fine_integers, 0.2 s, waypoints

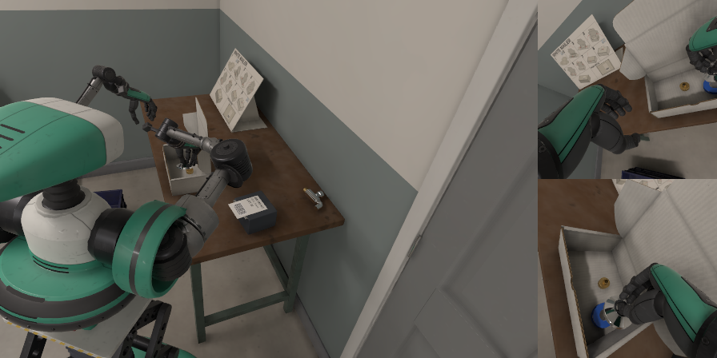R 584 29 982, 0 -2 -100, 99 -14 0, 5, tips 16 35 125, 21 55 125, 3 56 126, -12 50 122, -27 51 109. L 642 232 1088, -1 0 -100, -84 55 0, 41, tips 15 -18 124, 21 -75 125, 4 -75 125, -13 -75 122, -28 -77 109. Base. Camera -353 -514 1771, 76 18 -63, 29 -95 8
58357,2868,98168,23622,20537,-231,509,1559,3510,12451,2089,5462,12545,313,5577,12595,-1211,4968,12166,-2717,5149,10935,64154,23178,108840,14874,-27590,7,4123,1472,-1848,12433,2105,-7455,12535,357,-7488,12544,-1265,-7504,12152,-2757,-7686,10948,0,0,0

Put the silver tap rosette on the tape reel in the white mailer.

58407,2975,94622,23620,20547,-215,0,1359,4110,12251,2089,5362,12545,413,4977,12295,-1212,4963,12167,-2715,5145,10936,64249,23179,109116,14885,-27608,35,4112,1470,-1810,12433,2102,-7462,12533,358,-7545,12545,-1259,-7441,12144,-2739,-7651,10938,6,14,1
